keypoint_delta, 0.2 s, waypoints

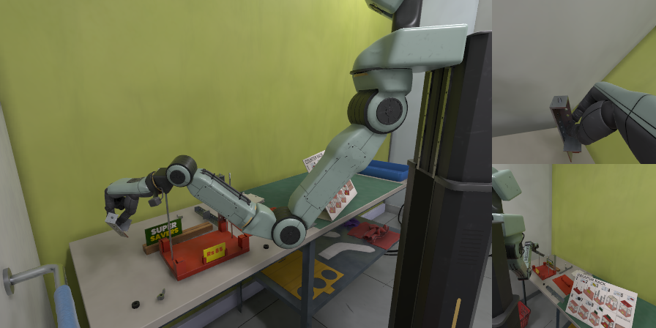R -391 325 687, -45 88 14, -88 -46 8, 0, tips 20 46 148, 23 63 150, 8 53 77, -13 50 69. Base. Camera 528, -1 24 97, 100 2 0

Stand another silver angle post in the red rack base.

R518464548497502463499503474t501511497i502489495m500500499r500501499 B500500500
